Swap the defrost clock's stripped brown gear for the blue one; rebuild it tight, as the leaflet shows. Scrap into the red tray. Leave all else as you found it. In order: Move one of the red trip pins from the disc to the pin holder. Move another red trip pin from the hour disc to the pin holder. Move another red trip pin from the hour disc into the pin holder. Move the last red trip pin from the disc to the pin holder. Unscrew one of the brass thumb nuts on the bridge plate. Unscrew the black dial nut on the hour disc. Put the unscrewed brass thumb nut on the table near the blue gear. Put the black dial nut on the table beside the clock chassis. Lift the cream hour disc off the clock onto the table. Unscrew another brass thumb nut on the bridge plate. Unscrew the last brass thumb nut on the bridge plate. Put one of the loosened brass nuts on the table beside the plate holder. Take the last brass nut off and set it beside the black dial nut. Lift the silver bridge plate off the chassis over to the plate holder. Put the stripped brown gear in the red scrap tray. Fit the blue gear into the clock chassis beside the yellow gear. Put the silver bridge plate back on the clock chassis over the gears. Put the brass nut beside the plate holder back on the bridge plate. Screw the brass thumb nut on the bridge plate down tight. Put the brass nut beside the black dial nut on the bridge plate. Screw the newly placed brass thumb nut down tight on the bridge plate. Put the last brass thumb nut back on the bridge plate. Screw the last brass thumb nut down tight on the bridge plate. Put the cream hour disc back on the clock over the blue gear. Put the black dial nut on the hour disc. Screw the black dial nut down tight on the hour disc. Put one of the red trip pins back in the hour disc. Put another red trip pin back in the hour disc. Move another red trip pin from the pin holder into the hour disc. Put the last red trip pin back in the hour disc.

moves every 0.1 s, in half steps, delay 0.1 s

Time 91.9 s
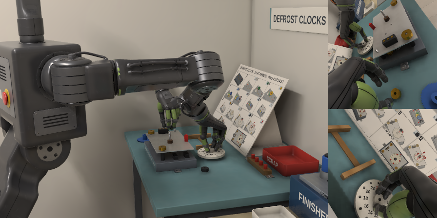C514 R536622590500600500580500560015t515531624i524562625m505561625r490543555l478542551e522539505 L498614641500600500452500588031t515476624i524430625m506430625r490460566l478461560e422567633

hold
hold
Rt500512496i499494498m500493497 L499480498t500502500i500498500m501498500
Rt500504499i500498499m500498499 L498462493500502500500
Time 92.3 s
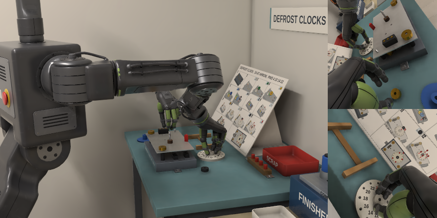C514 R536623589500600501580500560015t514531624i524562625m505561625r490543555l478542551e522540505 L498612641500600500452500588032t515476624i524430625m506430625r490460566l478461560e422566634

Rt500499500i500501500m500501500 L488446478500506500500
Rt501497500i500503500m500503500 L477442458500510500500t500501500m500499500
R499498498500498500500t501495500i500505500m500505500 L464460431500518500500
R499494498t501498500i500502500m500502500r500499502l500499501 L454484409500526500500
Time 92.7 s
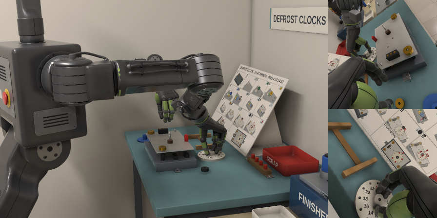C514 R536623589500600500580500560020t515529624i524564625m505563625r490543555l478542551e522540505 L495602635500600500457500590035t515478624i524428625m507428625r490460566l478461560e419565636

R499482498t500493500i500507500m500508500e501484502 L452496402500526500500
R499464498r500498506l501498505 L456498410500524500500
R498438499m501506500r500499504l501499504 L466500431499520502500
R495416496m501502500l501498504 L478500454498512501500
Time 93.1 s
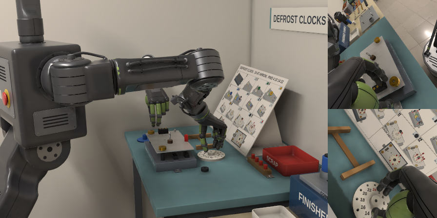C514 R536618589500600500580500560033t515522624i524571625m505571625r490541560l478540554e522537505 L485602616501600501475499597035t515478624i524428625m507428625r490460566l478461560e411571636

R486406490r500500502l500500504 L489498476498506501500
R472410481500496500500r500500502
R458438473498482499500r500500502 L499498498500500500500
R445470467498470499500r500500502l501500502
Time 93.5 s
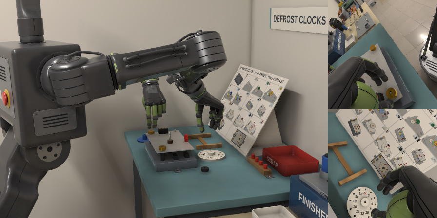C514 R532599587500600501578499563035t515521624i524572625m506572625r490541563l478539558e522526500 L483602611500600500479500598035t515478624i524428625m507428625r490460566l478461560e411573636

R431490458500464500500r500500502 L501498498
R422498454500462500500r500500502
R421500451499464502500r500500502
R418500452499464502500e503494461
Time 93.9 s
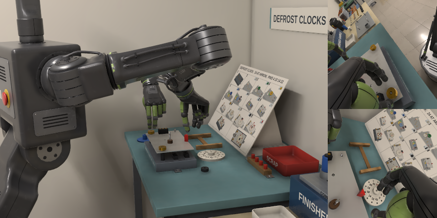C514 R517597578500600500558499581035t515521624i524572625m506572625r490541565l479539560e524523490 L483602611500600500479500598035t515478624i524428625m507428625r490460566l478461560e411573636

R418500452500464500500e499490468
R420500453500464500500e500494471 Le501494504
R433504459498468501500
R449508470498474501500
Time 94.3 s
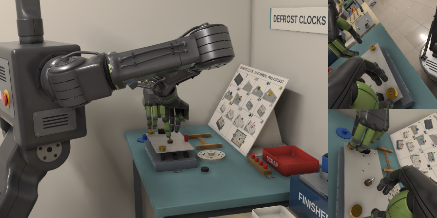C514 R500597568500600501535499594035t515521624i524572625m506572625r490541566l479539560e524521482 L483602611500600500479500598035t515478624i524428625m507428625r490460566l478461560e411573636

R468520482500486500500
R484526491500496500500
R493518496
hold
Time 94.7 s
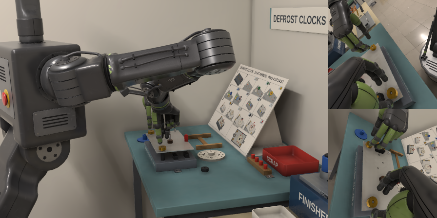C514 R494602565500600500526500597035t515521624i524572625m506572625r490541566l479539560e525525480 L484602611500600500479500598035t515478624i524428625m507428625r490460566l478461560e411572636

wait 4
L498498499
hold
L496498499
hold
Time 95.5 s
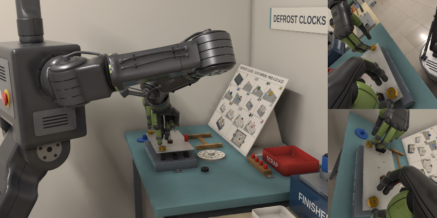C514 R494602565500600500526500596035t515521624i524572625m506572625r490541566l479539560e525525480 L483602611500600500479500598035t515478624i524428625m507428625r490460566l478461560e411572636

hold
R501512498 L500510500
R500524500 L500522500
R500530500 L499528498
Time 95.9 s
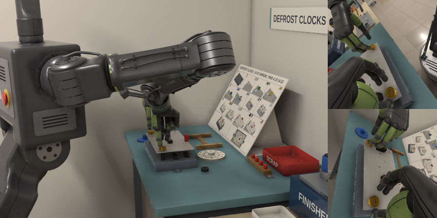C514 R494604565500600500526500596035t515521624i524572625m506572625r490541566l479539560e525525480 L483604612500600500479500598035t515478624i524428625m507428625r490460566l478461560e410572636

R504526499 L501524498
R526516495 L515514500
R545504489 L525504499
R528498469 L518498480
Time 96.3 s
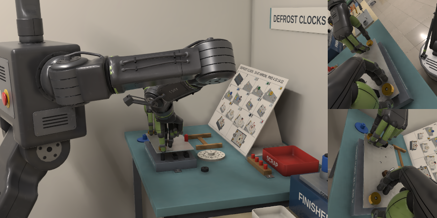C514 R500609564500600500526500596035t515521624i524572625m506572625r490541566l479539560e526529478 L486608612500600500479500598035t515478624i524428625m507428625r490460566l478461560e413574635

R496498457 L500498465
R472498475 L485496473
R463498504 L476498491
R457498516 L473498494t504494500
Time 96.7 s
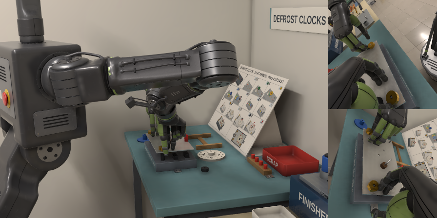C514 R498609559501600500527500596036t515521624i523572625m506572625r490541566l479539560e525530473 L486608607500600501479500598041t510483624i524428625m507428625r490460566l478461560e412575634

R445498515 L469498491t508493500
R443498504i501494500e502504534 L458498500t510491500
R450498500i500493500e501502530 L452498515t511488500
R471500519i500498500m501492498e499500539 L464496537t504493499
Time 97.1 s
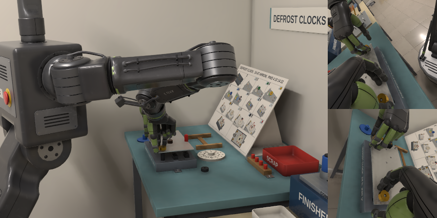C514 R488608562500600501526499596039t515521624i524572625m506579627r490541566l479539560e526531482 L478608609501600500479500598034t517477624i524428625m507428625r490460566l478461560e404576637

R502500540m500491498 L484498547t499500500
R528498544t500501500i500501500m500497499 L509498532t497503500
R541498531m500500501 L525500508
R535498508m500501501 L532498499
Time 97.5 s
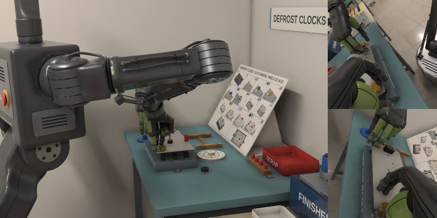C514 R492609570500600500526500596035t516521625i524571625m507571625r490541566l479539560e525530487 L477608615500600499480501598035t516477624i524428625m508426625r490460566l478461560e404575637

R528498492 L535496502t499501500
R530498490 L534498506m497508499
R533498495t493505499 L530500505m497510498
R532498483t492508499 L528500492i499502500m498509498
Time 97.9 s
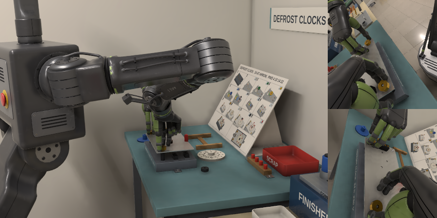C514 R496608569499600500526500596042t520515625i524571625m507571626r490541566l479539560e525530485 L483608615500600499480501598039t515478624i525424626m506425626r490460566l478461560e410574636

R527498466t494511499 L522500475i498506499m500504499
R505498449t499504500 L510496461m501499500
R487498446t502500500 L499494454i499501500m500495502
R475498472t502498500 L486498469i500499500m500496501
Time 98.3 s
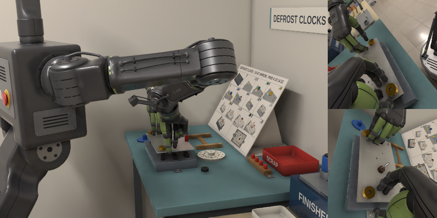C514 R500608561500600500526500596032t513524624i524571625m507571626r490541566l479539560e526529476 L487608610500600500479500598033t515478624i524429625m506431624r490460566l478461560e413575634

R466498502t502498500 L478498489
R457498516e503500539 L475498494t504494500
R446498513 L469498491t507492500
R443498504 L456498499t508490500
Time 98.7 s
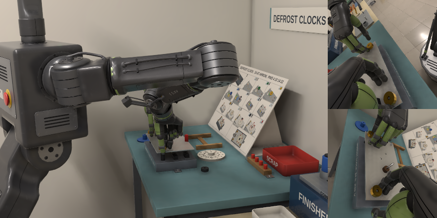C514 R494608562501600500527499596038t515522624i524577626m506573626r490541566l479539560e526530478 L483608607500600500479500598043t510485625i524428625m506428625r490460566l478461560e409576635

R450500500i501493499 L452498513t509488499
R470500518i500497500m500493498 L464498535t504493499
R501500540i500499500m500491497 L483500549t499501500
R528500544i499501500m500497499 L507500533
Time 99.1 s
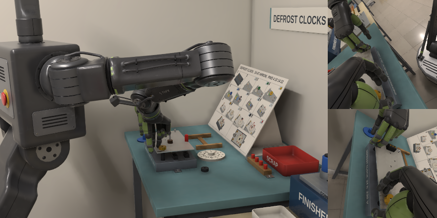C514 R488608566500600500526500596034t515522624i524571625m506571625r490541566l479539560e525531486 L475608614500600500479500598032t518475624i524428625m506428625r490460566l478461560e402576637

R543498532m500500501 L525498508t498503500
R537498509i500501500m500501501 L532498497t499502500
R528498492m500501500 L535496502t499501500m498503500
R528498490t495503499 L534498506m498508499
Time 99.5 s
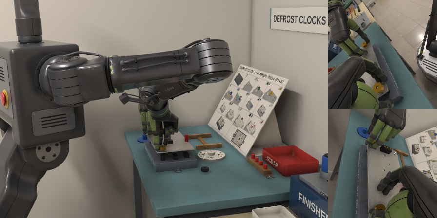C514 R493608570500600500526500597037t521519625i524572625m506571626r490541566l479539560e525530486 L480608615500600499480501598039t516478624i524428625m508421626r490460566l478461560e406575636

R533498495t492504499 L532500505m498510498
R532498483t491508499 L528498492m499510498
R527498466t493511499 L522498475i499506500m500505499
R505498449t499505500 L510498461i499506500m500499500
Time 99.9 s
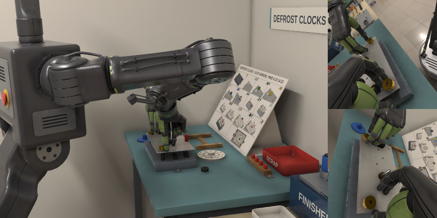C514 R501609566500600500526500596034t512523624i524572625m506572625r490541566l479539560e526529478 L486608613499600500479500598033t515478624i524427625m506434624r490460566l478461560e413574634

R487498446t502500500e497500455 L499496454i500502500m500495501
R473498471t503498500e500500487 L486496469i500499500m500496501e491502503
R466498502t502498500e501504523 L478498489
R457498516 L475498492t504494500i500499500
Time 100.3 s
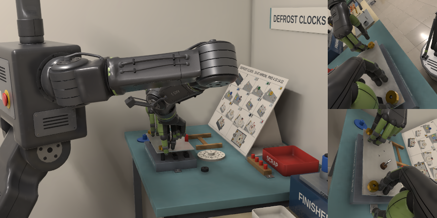C514 R498608560501600500527499596035t515523624i522573626m506572625r490541566l479539560e526530474 L486608607500600501479499598040t510484624i524428625m506429625r490460566l478461560e411575635

R445498515 L469498491t507493500
R443498504i501494499 L458498500t509491500
R450498500i500493499 L452498513t509488499
R472500517i500498500m501492499 L464496535t503493499
